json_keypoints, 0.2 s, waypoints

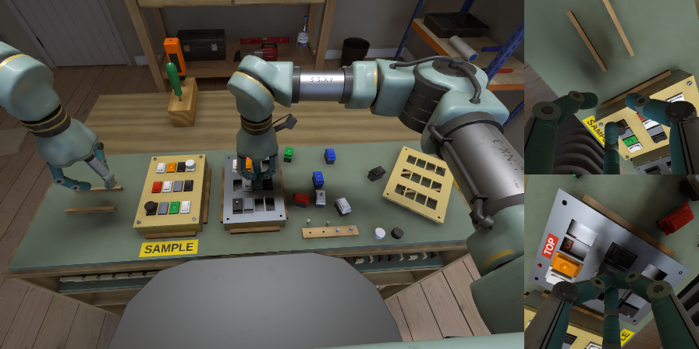R 475 -18 104, 0 0 -100, -100 -1 0, 5, tips 0 -8 147, 10 6 147, -11 6 147. L 446 325 148, 0 0 -100, 100 -1 0, 37, tips 0 27 146, 23 -14 147, -23 -14 147. Base. Head -4 52. Camera 101 -3 581, 61 -4 -79, -7 -100 0
{"right": {"points": [474.8, -18.0, 223.9, 487.4, -18.1, 103.9, 462.2, -18.3, 103.9], "thumb": [0.0, -8.2, 146.5], "index": [9.9, 5.5, 146.6], "middle": [-10.8, 6.0, 146.8]}, "left": {"points": [445.3, 325.3, 268.2, 474.3, 324.6, 148.3, 416.9, 325.0, 148.2], "thumb": [0.0, 26.5, 146.2], "index": [23.2, -13.6, 146.6], "middle": [-23.0, -13.5, 146.5]}, "base": [0.0, 0.0, 0.000], "head": [-0.067, 0.909]}

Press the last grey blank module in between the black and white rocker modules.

{"right": {"points": [474.4, -17.9, 212.4, 484.3, -18.1, 92.4, 464.4, -18.3, 92.5], "thumb": [0.0, -4.7, 146.5], "index": [5.4, 3.0, 146.6], "middle": [-6.8, 3.8, 146.6]}, "left": {"points": [445.4, 325.1, 268.1, 474.2, 324.6, 148.2, 417.2, 325.1, 148.1], "thumb": [0.0, 26.3, 146.4], "index": [22.5, -13.1, 146.5], "middle": [-22.9, -13.2, 146.4]}, "base": [-0.1, 0.1, 0.000]}
